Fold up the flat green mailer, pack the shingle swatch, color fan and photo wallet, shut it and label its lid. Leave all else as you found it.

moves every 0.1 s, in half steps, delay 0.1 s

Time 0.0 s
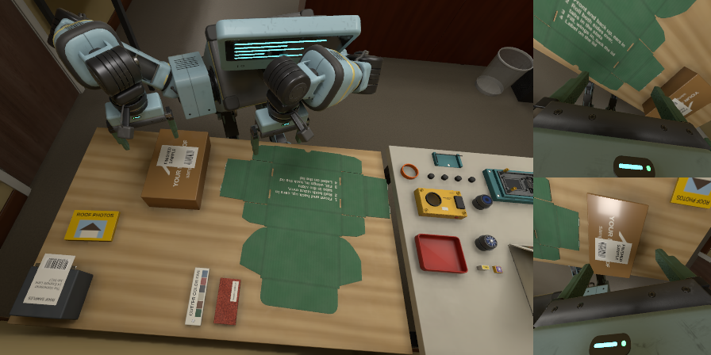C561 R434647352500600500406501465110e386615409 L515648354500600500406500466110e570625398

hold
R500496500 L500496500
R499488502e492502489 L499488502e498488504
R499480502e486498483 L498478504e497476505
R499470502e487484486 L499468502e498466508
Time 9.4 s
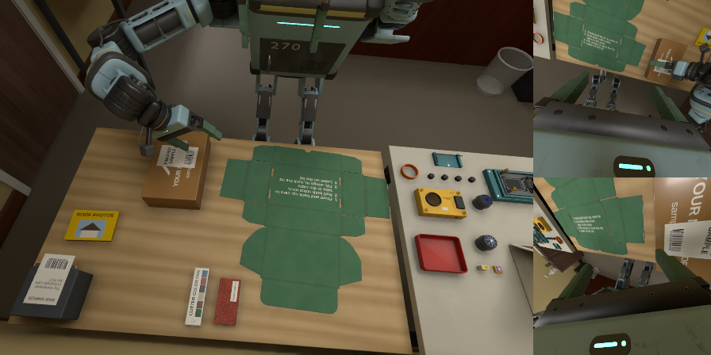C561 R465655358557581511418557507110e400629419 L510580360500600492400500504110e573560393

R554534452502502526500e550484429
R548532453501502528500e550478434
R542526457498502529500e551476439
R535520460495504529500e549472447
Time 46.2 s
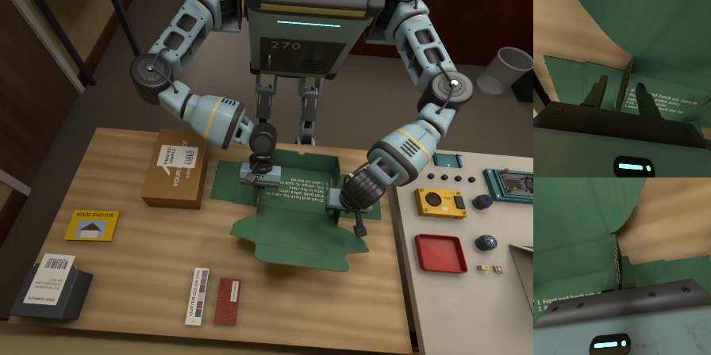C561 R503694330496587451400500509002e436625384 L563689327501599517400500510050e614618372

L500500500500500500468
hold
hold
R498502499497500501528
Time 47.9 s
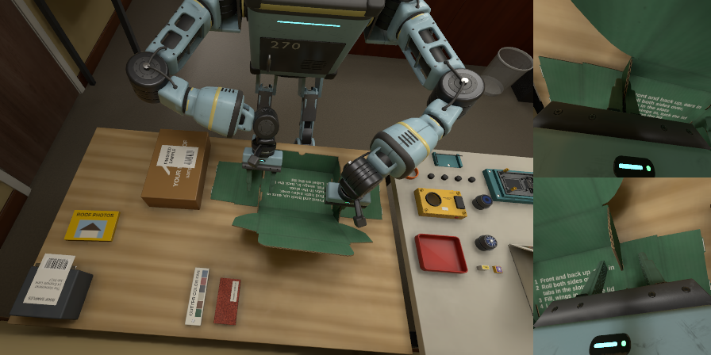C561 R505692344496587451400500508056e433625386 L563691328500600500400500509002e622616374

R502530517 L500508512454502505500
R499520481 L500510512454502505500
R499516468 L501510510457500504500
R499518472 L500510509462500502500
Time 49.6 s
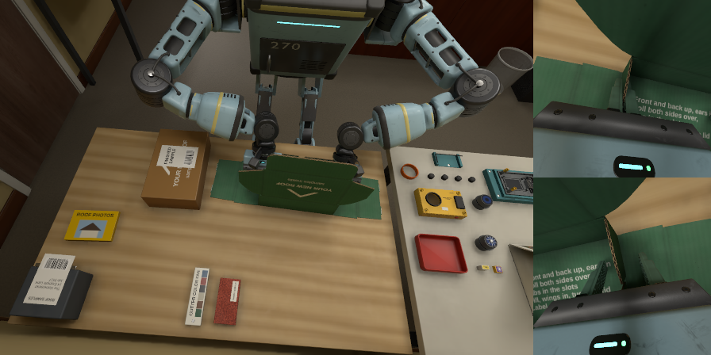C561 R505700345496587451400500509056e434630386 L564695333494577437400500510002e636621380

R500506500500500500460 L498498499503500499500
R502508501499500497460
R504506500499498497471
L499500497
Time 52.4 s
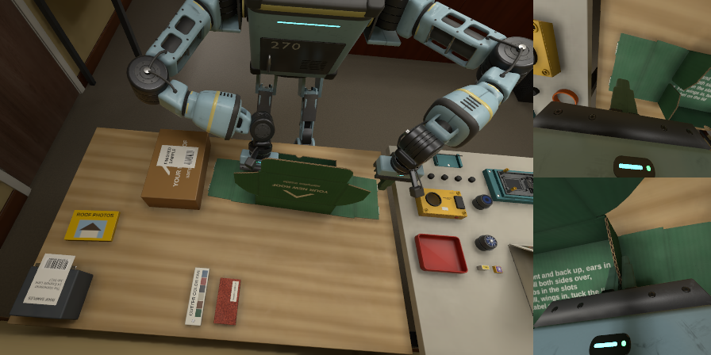C561 R503700345496587451400500508002e432629387 L596680342500600500400500510000e652607390

L534560491e506520506
L517560493e500522500
L509558496
L502544496
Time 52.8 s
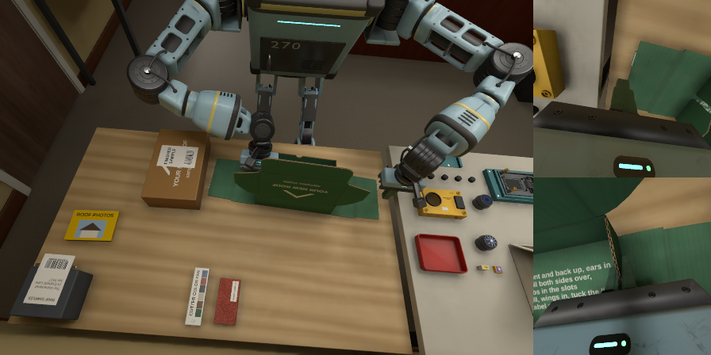C561 R503700345496587451400500508002e432628387 L604693340500600500400500510000e654612392

L501532498
L500522500
L498516499
L498510499
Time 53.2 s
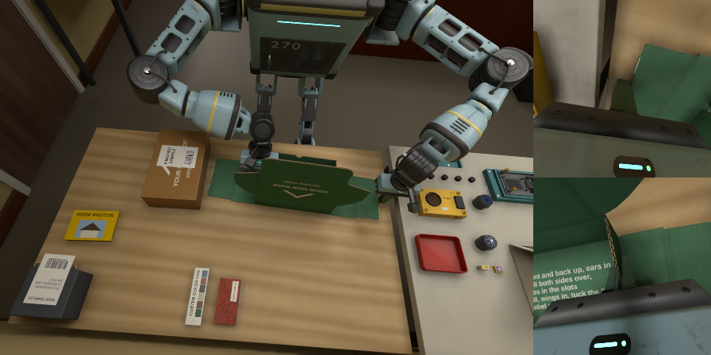C561 R503700345496587451400500508002e432628387 L604700340500600500400500510000e653615391

hold
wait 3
R497516501 L492506498500504500500
R497518501 L486504497500506500500
L480504498
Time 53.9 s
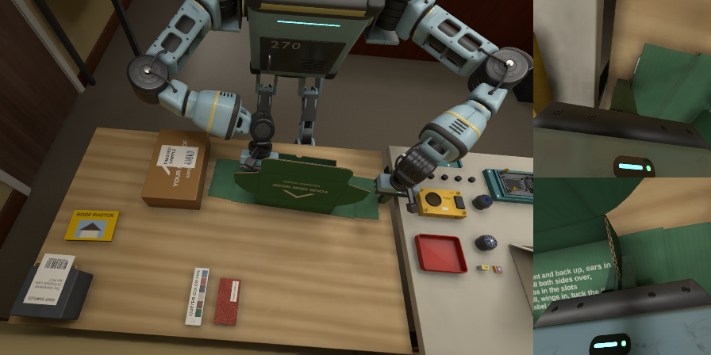C561 R503700345496587451400500508002e432628387 L604700340501600500401501511000e653616391

R497518501500502500500 L479504500
L484500500
L484494500498502504500
L484482500488502505500
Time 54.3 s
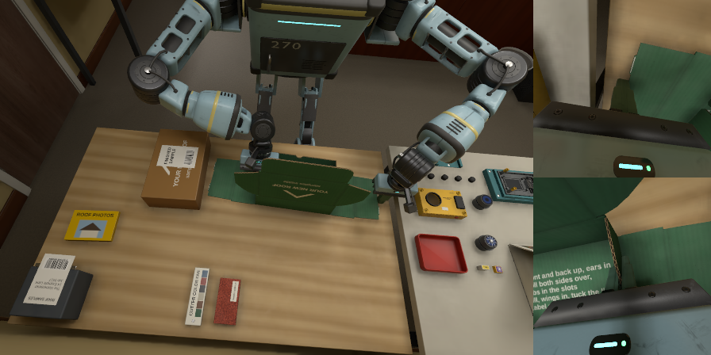C561 R503700345496587451400500508002e432628387 L603700340501600500401502512000e652616390

L482468499478502506500
L477456501471502507500
L474448502469502506500
L467448502469502506500e523480524
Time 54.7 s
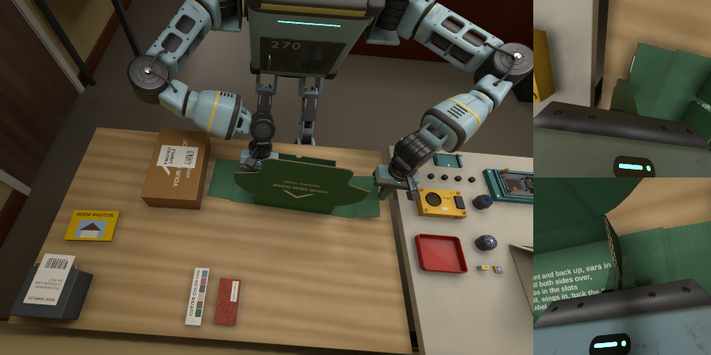C561 R502700345495587451400499508002e432628387 L601693340499598483401501512000e656613394

L462450502469500506500e519484519
L457452504469500506500e509488509
L451454505472502505500
L444456506477502505500
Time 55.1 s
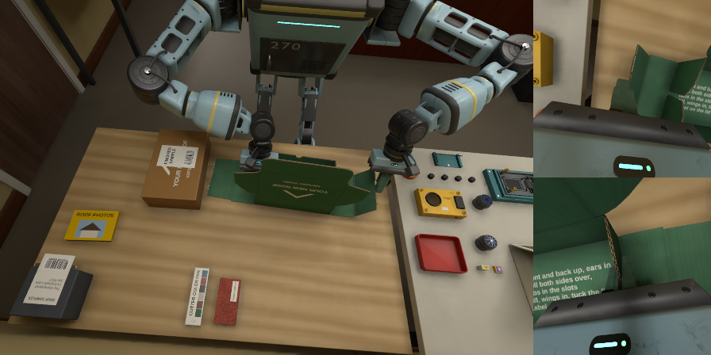C561 R502700345496587451400500508002e432629387 L594682341496592460401501512000e660610398

L440458506482502504500
L434462507490500501500
L430466507
L425472507
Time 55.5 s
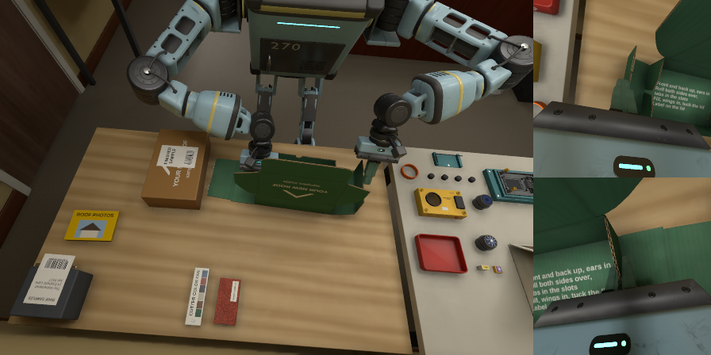C561 R502700345496587451400500508002e432629387 L581673342494587450401500512000e656608393

L427480508500502500540e446484457
L454490505500502500540e464488474
L484498500502500501540
L498504499502500501540
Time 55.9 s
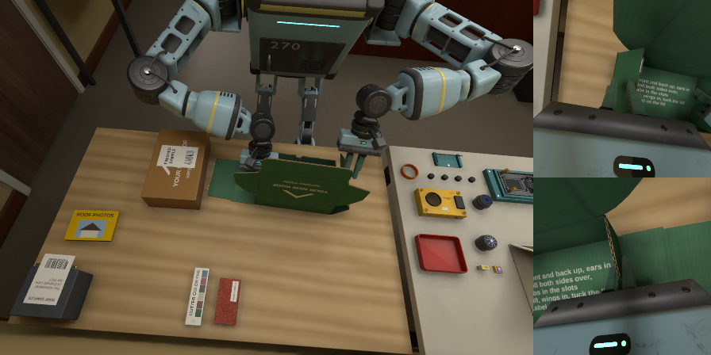C561 R502700345496587451400500508002e432629387 L569669344494586450401501513023e646605385

L500504500500500500540
L500502500500500500527
hold
hold
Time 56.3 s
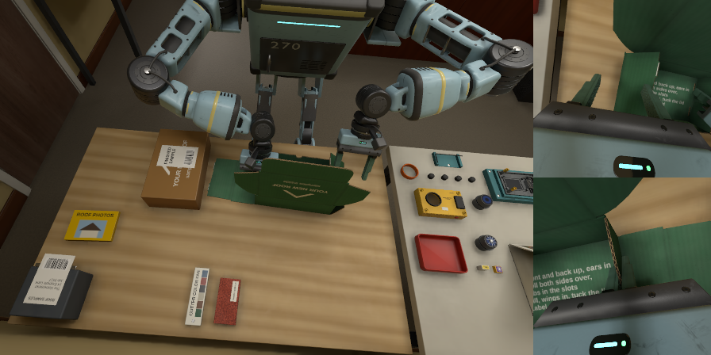C561 R502700345495587451400500508002e432629387 L569669344494587450401500512071e646605385

L496504498
L477516501
L455530503
L452540504
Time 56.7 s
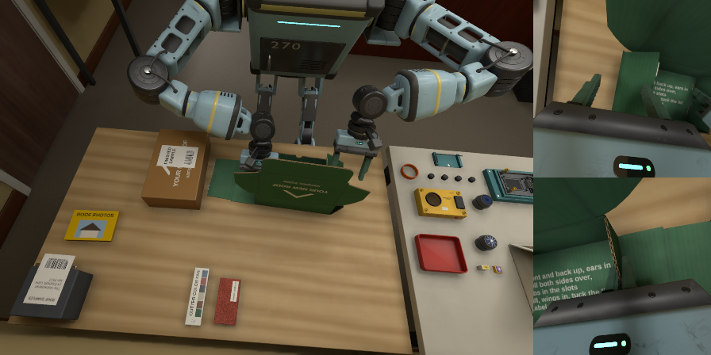C561 R502700345495587451400500508002e432629387 L567670344494586450401500512071e644606384

L462548502
L478552502
L491554500
L505554498
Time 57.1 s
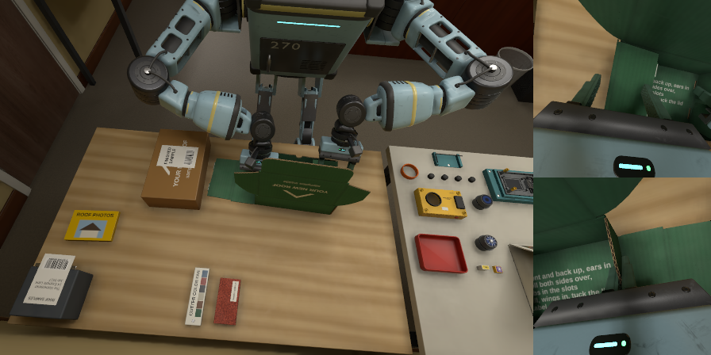C561 R502700345495587451400500508002e432629387 L559680345494586450401500512072e635612379

L515550497
L523540496
L527532497501500498460
L518522496495502493460e500502500
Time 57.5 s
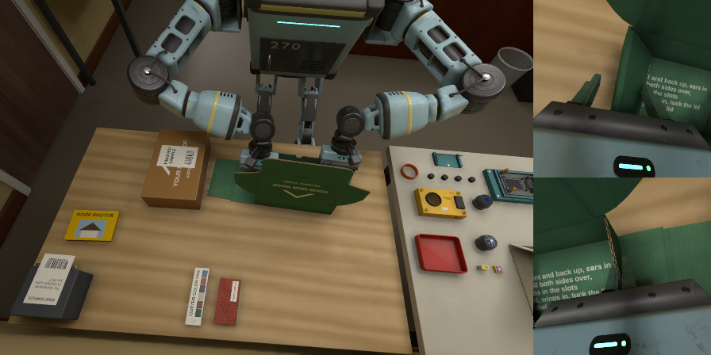C561 R502700345495587451400500508002e432629387 L562691345494587450401500512071e637618380

L507512495490502485460
L501502494486500479471
L511502492487498474475
R494518499 L516502491490498481500
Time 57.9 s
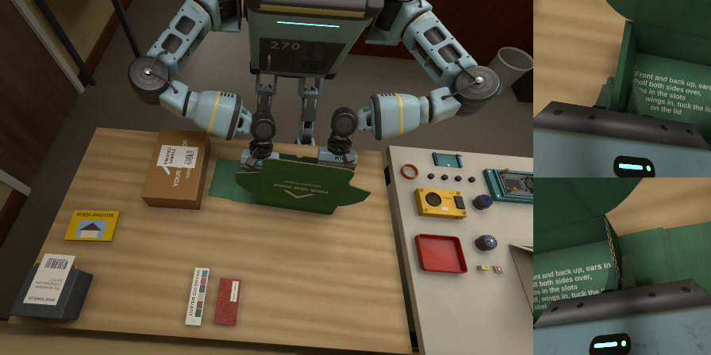C561 R503700346496587451400500508002e433629386 L562692345499583445401508514028e633618378

L511508492
L503518495
L502528496
L502536496
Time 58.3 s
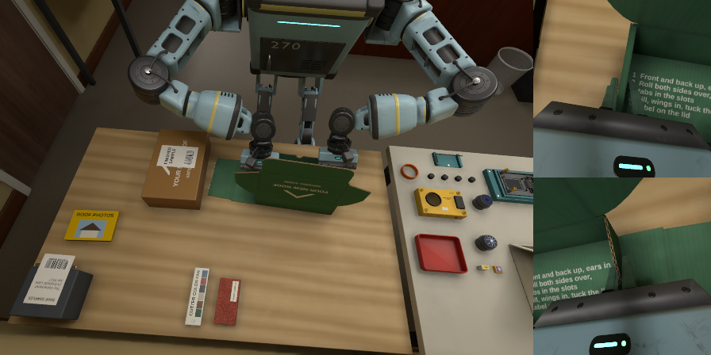C561 R503700346496587451400500508002e433629387 L564693344505580441402515513016e632618377

L501542498
L501540498
L501540498
L501538498
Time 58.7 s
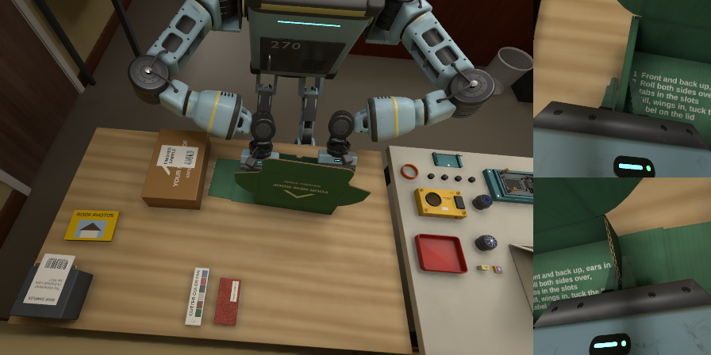C561 R503700346496587451400500508002e432629387 L564695344504581441402514513017e631620378

hold
hold
hold
L497520496498500504500
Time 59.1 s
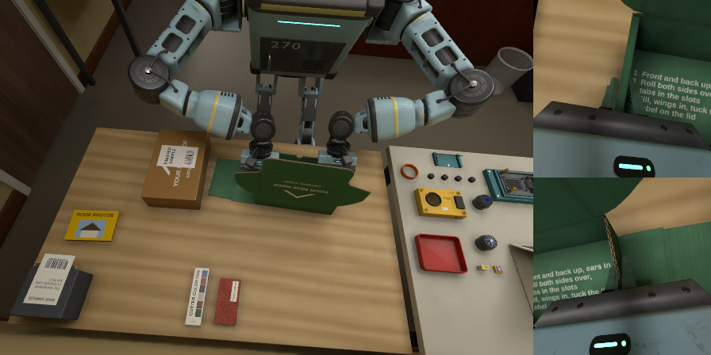C561 R503700346496587451400500508002e432629387 L564696344504582442402515513016e631621378

R496516500500500500528 L495510497500500513490
R496510500 L493508496498500520500
R496500500 L493508496497502519493
R494486503 L497506496494500506495
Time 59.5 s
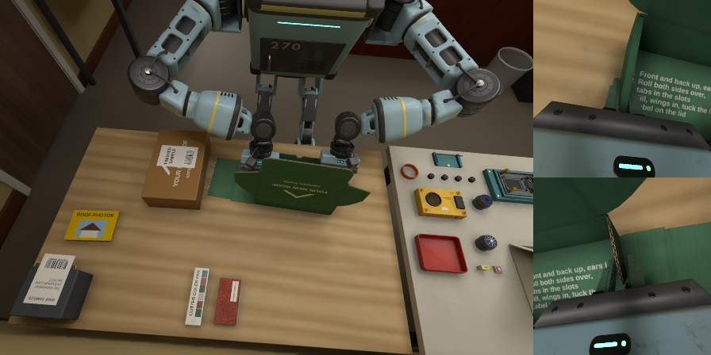C561 R503700346496587451400500508021e432629387 L563696345495583445401503513010e636621380

R497470510 L498506495495500502495
R501450519 L497504496495500502495
R502434526501500498500
R498424529507500499500 L499502497496500500500
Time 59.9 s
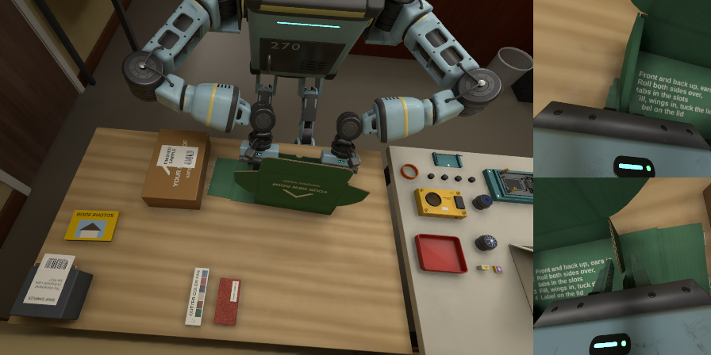C561 R502691349496587451400500508030e431626387 L563696344493583445401500513009e637621381

R491428529516500500500 L500502496
R484450521530502498500 L500500496
R474474511542502498500 L502498496
R466492504548502496500 L513500498
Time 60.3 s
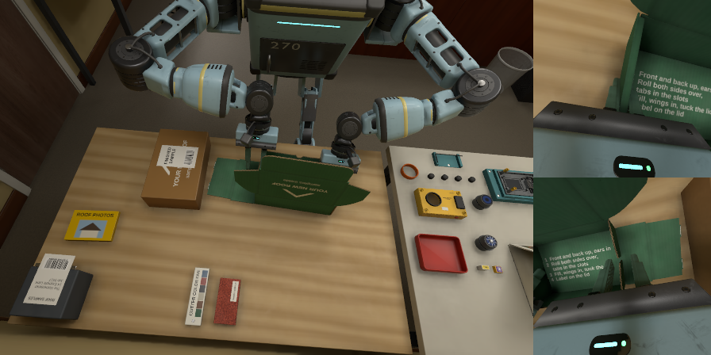C561 R500678354497594466400500509030e427617388 L563695344493582444401500513009e637621381

R456500501546502495470 L525500496
R438508500537502495500 L534500496
R421516502527502497500 L539500496
R417530502e454506539 L536500497
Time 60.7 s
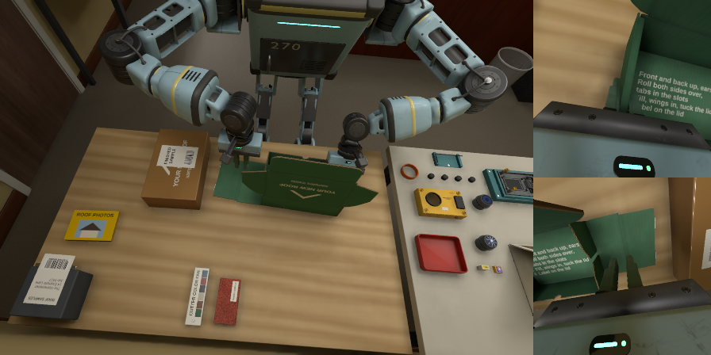C561 R488678355500600496401501511008e421616392 L569695343493582443401500513009e642621383

R425542500504500500500e459508537 L530502496
R444554499 L518506496
R462560498 L507512499
R479564497
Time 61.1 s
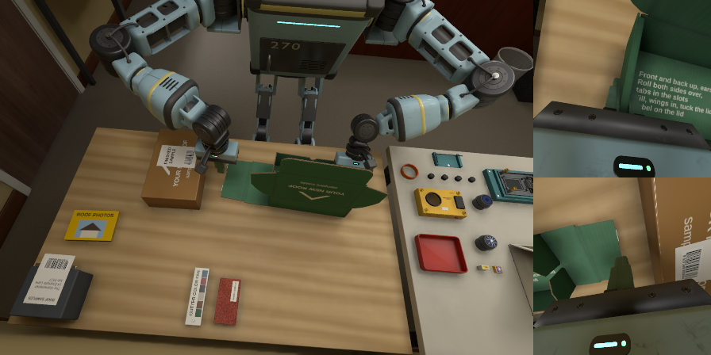C561 R474688355501600500401501511000e412618400 L573695343493582444401500513009e647620386

R490558497
R496546498
R499532497
R501524498
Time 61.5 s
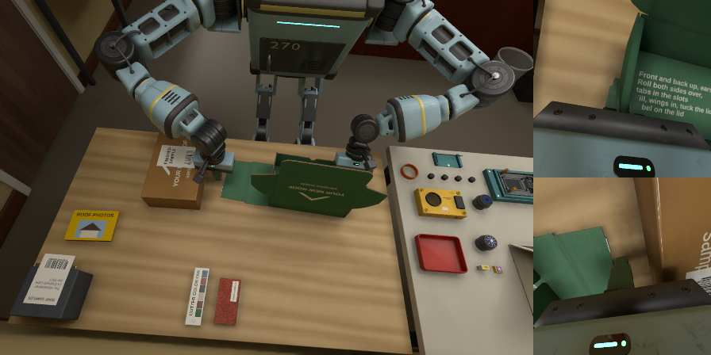C561 R471699355500600500401500511000e412624401 L573696343493583444401500513009e647620386

R503518499
R500510500
hold
hold
hold
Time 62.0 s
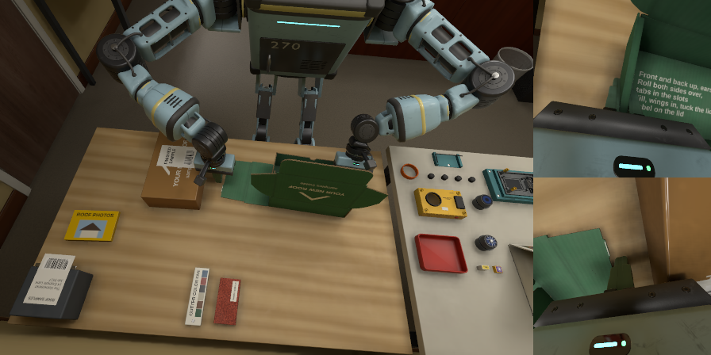C561 R471702355500600500401500511000e413625401 L573696343493583444401500513009e647620386

hold
R511506504 L502514501
R519504506500498500500 L502516501
R526504507
R521504503 L502516501
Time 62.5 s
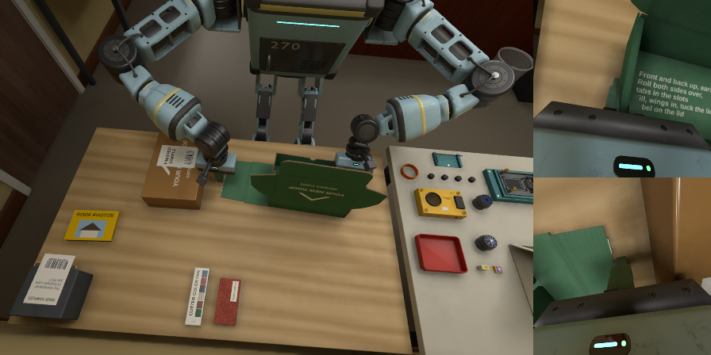C561 R473702355500600500401500510000e413625400 L573696343493583445401500513009e647620386

R513500500
R513494500499498497500
R513482500489498499500
R514466499478498499500
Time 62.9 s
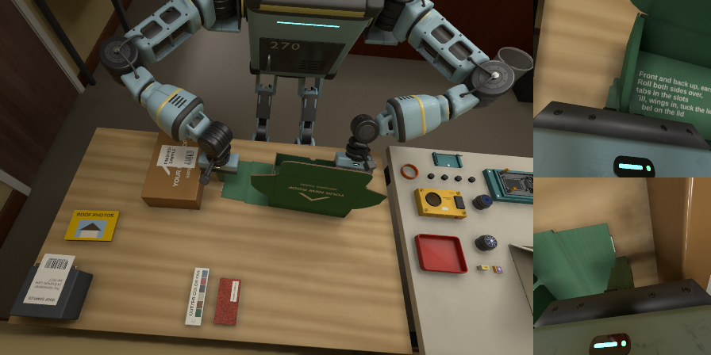C561 R474701356499600499400499510000e414625399 L574696343493583445401500513009e647620386

R519454499469498499500
R523448499466500500500e488478509
R530448498468500501500
R538450498469498499500
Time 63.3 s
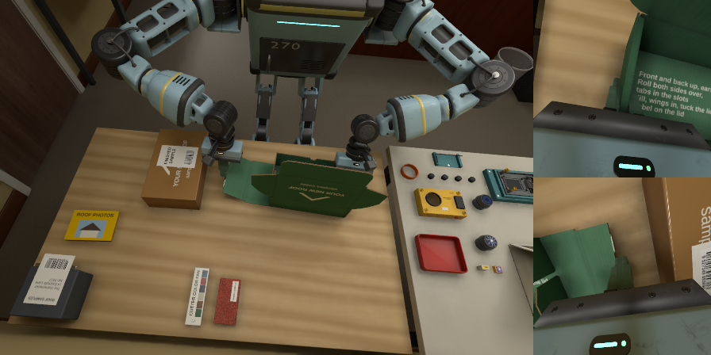C561 R477691355497597476401499510000e411622402 L574696343493583445401500513009e647619386

R544452499470498500500
R547454498472498501500
R555456496477498501500
R561458497481500501500
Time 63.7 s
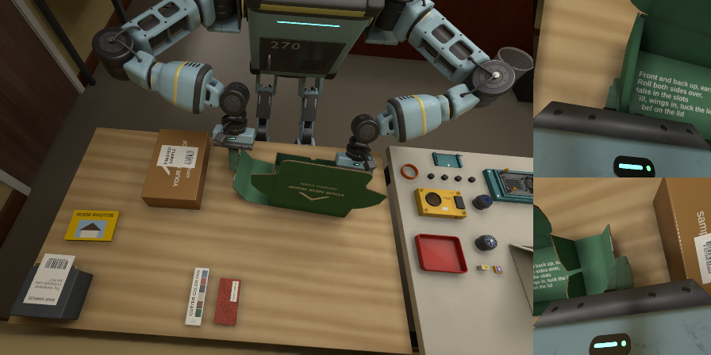C561 R485681355495590456400500510000e413620399 L574696343492583445401500514009e647619386

R566462495488500500500
R569466495
R575472493 L503516499
R574478495501500498540e566486459
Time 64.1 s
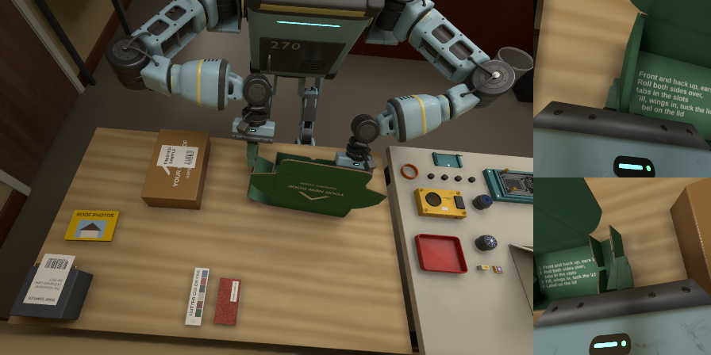C561 R498674354495586450400500510000e424618390 L573696343492583445401500514009e647619386

R547488498501500498540
R518496501500498500540
R503502499500498500540
R501502498500500500540
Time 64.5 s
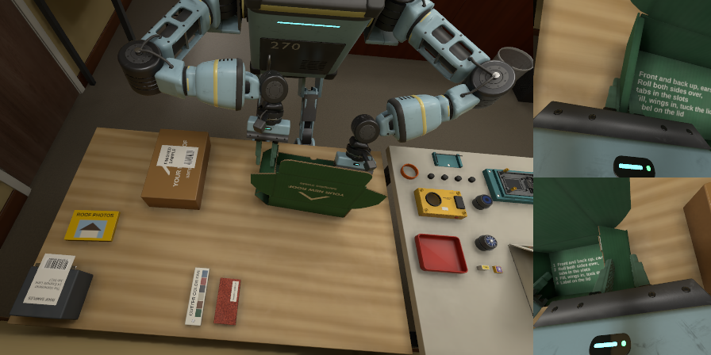C561 R508671353495586450400500510029e433617384 L573696343492583445401500514009e647620386

R501502498500500500529
hold
hold
R504504500
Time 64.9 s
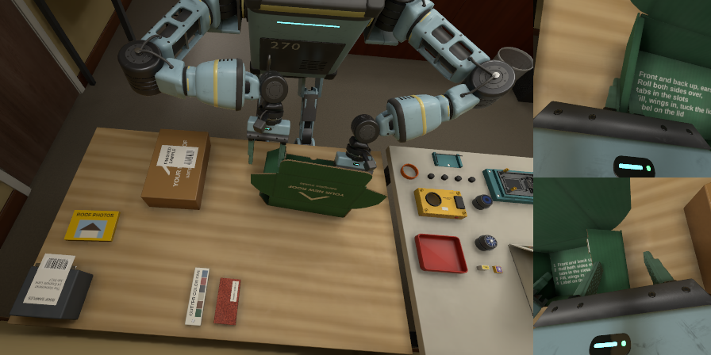C561 R508671353495586449400500510072e433617384 L573696343492583445401500514009e647620386

R524516497
R543530496502500501500
R546540495
R539546496
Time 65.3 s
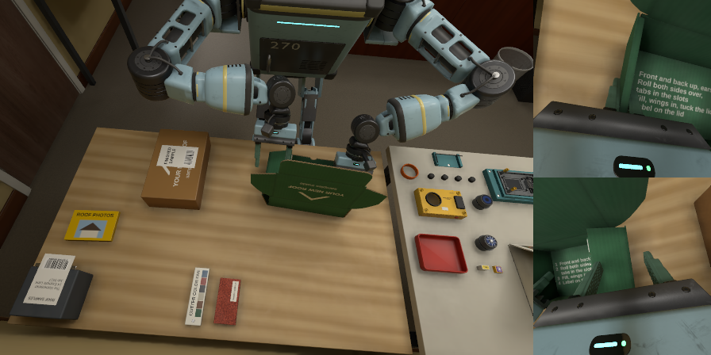C561 R514675352495586450400500510072e438619382 L573696343492583445401500514009e647620386

R524552497
R510556499
R496554500
R485548499
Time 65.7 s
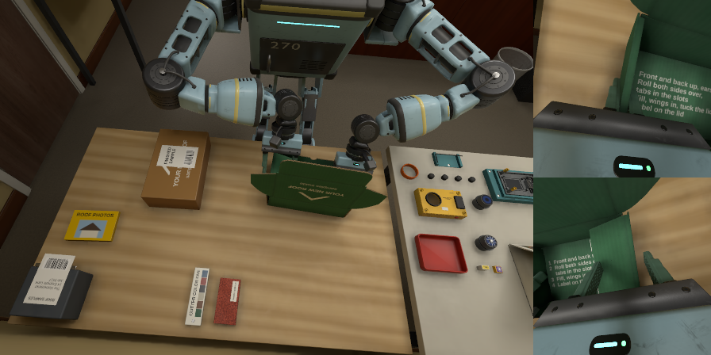C561 R518685352495586450400500510072e444625381 L574696343492583445401500514009e647620386

R475542500
R472534501502500501460
R480522498498500508460
R493510496493500517460
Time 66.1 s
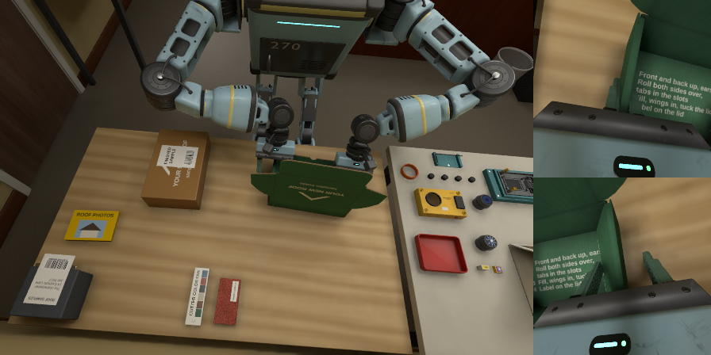C561 R514693352495587450400500509070e441629383 L574696343492583445401500514009e647620386

R498502495491500525466
R490500492490500526500
R483502493494502519484
hold
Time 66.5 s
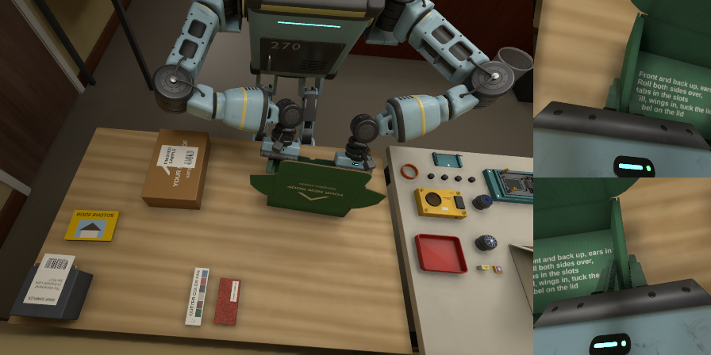C561 R514694352484581444401486508019e448629380 L573696343492583445401500513009e646620386

R490504497499502506500
hold
R490510497
R490522497
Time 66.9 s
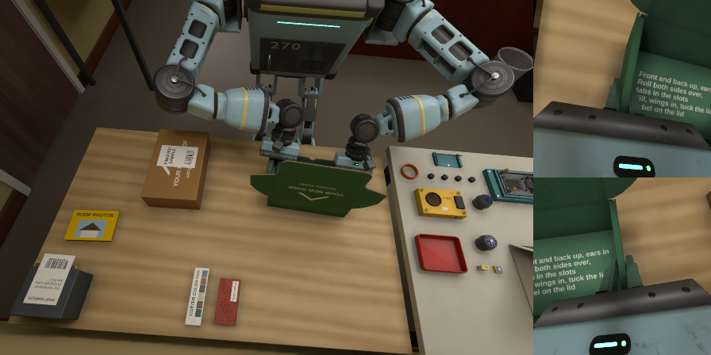C561 R514694352483581443402485509015e449629380 L573696343493583445401500513009e646620386

R490532497
R490538497
R490538497
R492540498503502506500
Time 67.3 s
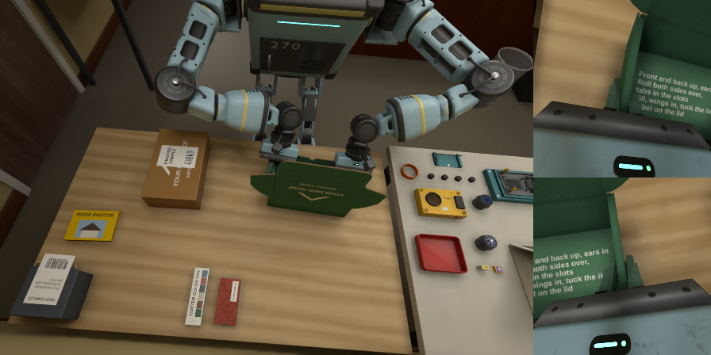C561 R514696352483580443401486509016e449630380 L573696343493583445401500513009e646620386

R490538497
R491536495
hold
hold
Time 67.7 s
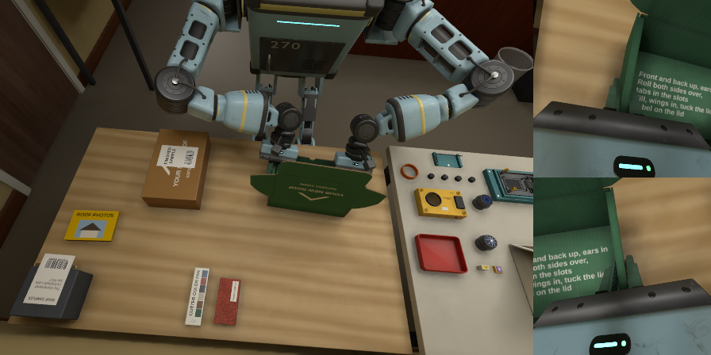C561 R514697352483582445401486509015e448631380 L573696343493583445401500513009e646620386

R491532495496500507520 L505512498496500500527
R491530495 L505510498
R491526495 L505508498
R492520493 L504502497
R492502493 L504484497
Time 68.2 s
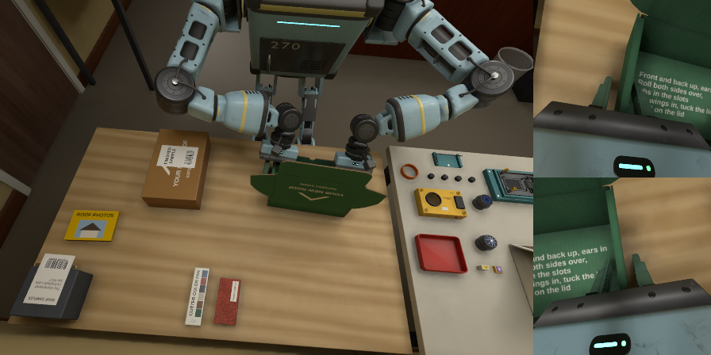C561 R514698352483583446402485508035e449631380 L573696343493583444401500513036e646620386

R494478494495502504500 L503462499500500500500e507474504
R497444501506502497500 L502434505514500499500e508442502
R502420513523502487500 L503422515533500498500
R504420523540502481500 L503426524546500495500
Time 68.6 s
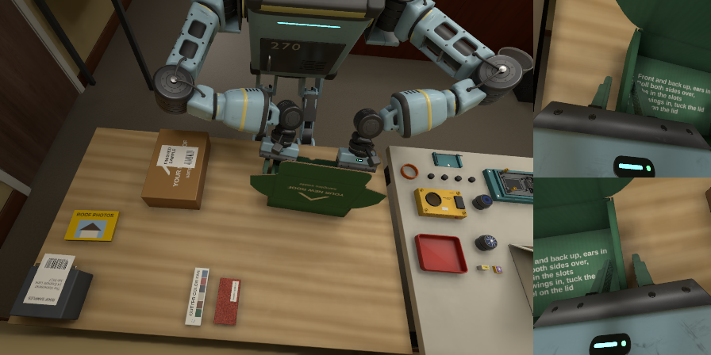C561 R513692352482584449402485509035e447627380 L574688343494585448401500513036e648614386

R503426527548504479500 L502436526551500494500
R486430538547502480500 L499452522544500494500
R465432552540500485500 L499466515531500497500
R442442560527498492500 L499482511517500498500
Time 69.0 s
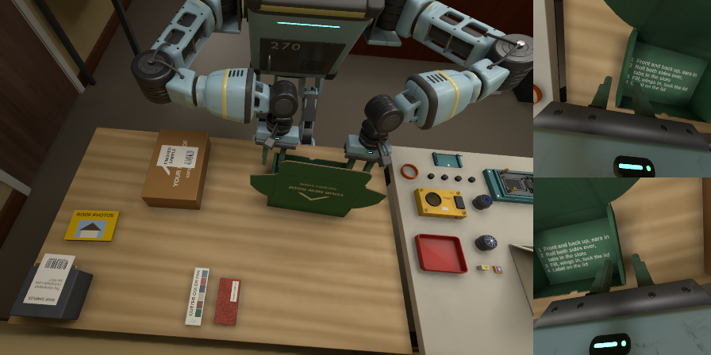C561 R512675358495598479400497508035e438619382 L575674348497598479401500513036e646602386

R433454559515496497500
R442468548510496499500
R459480533
R478490515504500502500 L501502498
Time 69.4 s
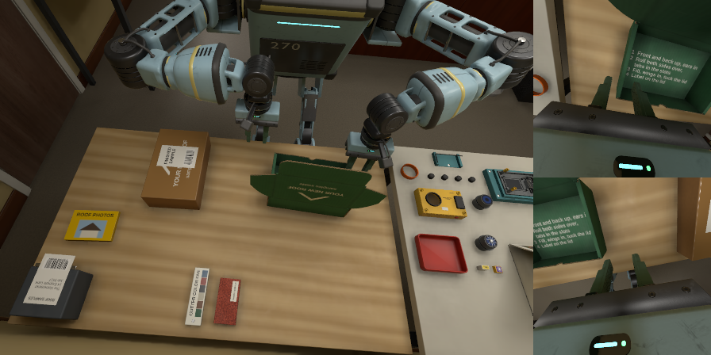C561 R500664370500600493400500506035e424615390 L575671350498599486401500513036e645600385

R493498505
hold
hold
hold
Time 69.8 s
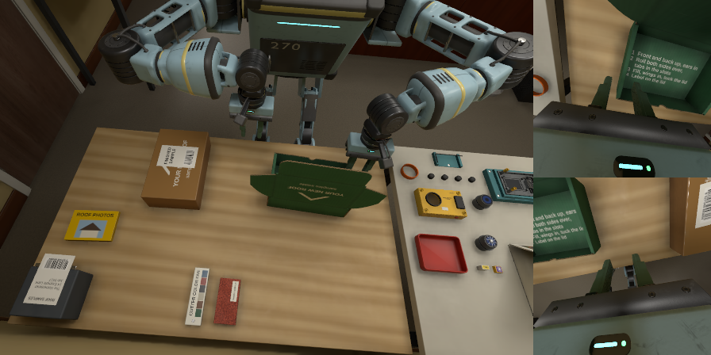C561 R497663373499600494400500506035e422614391 L575671349498599486401500513036e645600385

hold
hold
R499502502
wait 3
B500499503
B500496513
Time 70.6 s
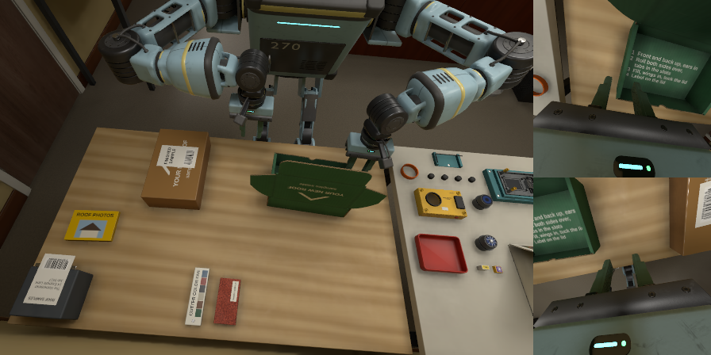C561 R497663373499600494400500506035e422615391 L575671349498599486401500513036e645600385

B500493527
B500489541
B499486552
B499484561
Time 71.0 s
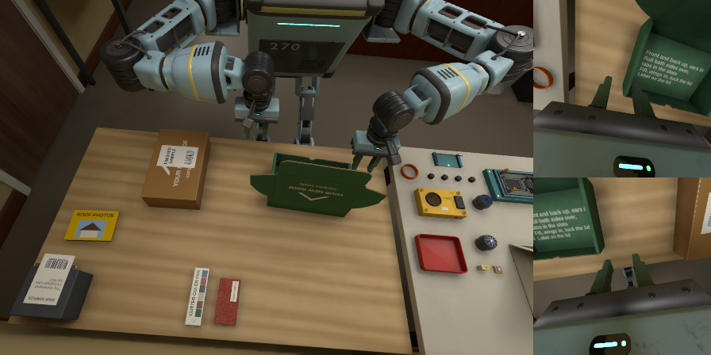C561 R501663371500600494400500500035e425615383 L579671352499599486400500507036e648600394

B500482568
B500481572
B500481573
B500481572
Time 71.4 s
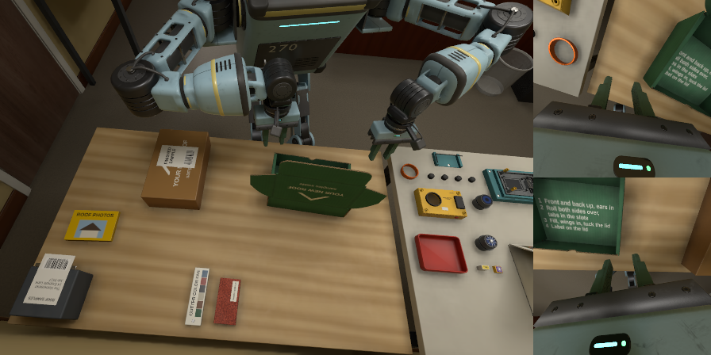C561 R515663366501600494402500478035e438615363 L596671364502599486401500485036e654601418

B500482567
B500484559
B500487550
B500490538
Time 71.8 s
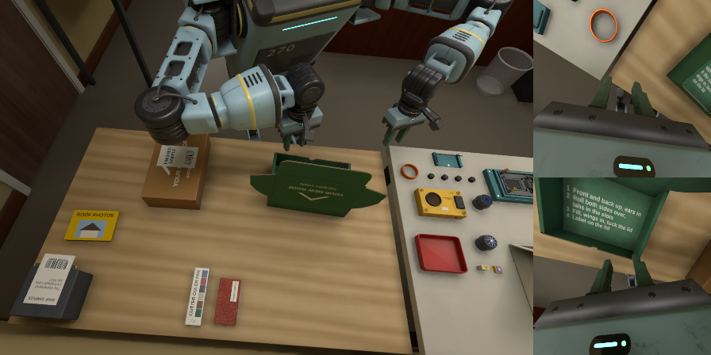C561 R528663364502600494408500461035e454615345 L608671377505599487405500467036e655601443

B500494524
B500498510
hold
hold
